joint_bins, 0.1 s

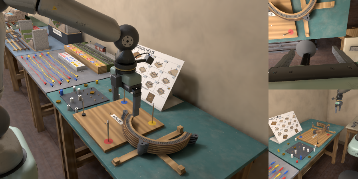R joints 20 7 -7 108 1 65 -27, 423 -187 293, 0 0 -100, 0 -100 0, 110. Torso joints 512. Base. Camera 37 -754 691, 53 72 -45, 81 -59 3

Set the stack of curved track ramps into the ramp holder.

128 128 128 128 128 128 128 255 128 128 148 128
